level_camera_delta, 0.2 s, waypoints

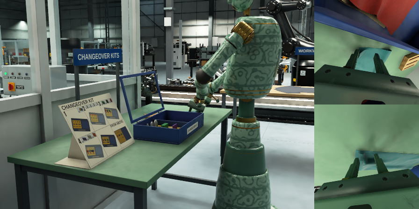R 321 478 2415, -49 87 -9, 16 -1 -99, 44. L 233 474 2140, -32 93 19, -91 -35 23, 44. Base. Camera 504, 0 17 98, 100 1 0

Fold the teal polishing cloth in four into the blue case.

R500499499500500500500 L500500500500500500500
